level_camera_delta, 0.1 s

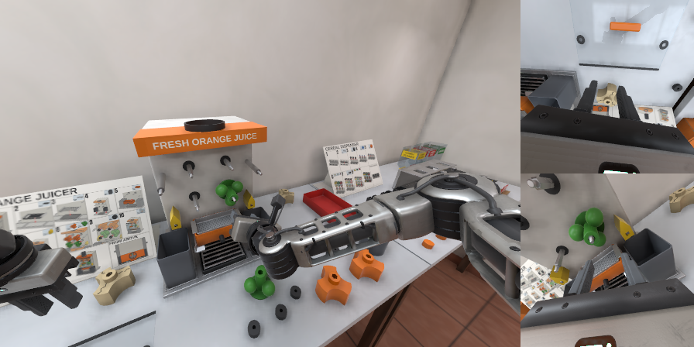R -48 326 403, -39 30 87, 88 39 26, 50. L -368 349 187, -2 99 15, -97 2 -24, 36. Base. Camera 542, 0 42 91, 100 0 0

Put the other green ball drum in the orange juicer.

R511521487474496479500 L500500500 B500500500
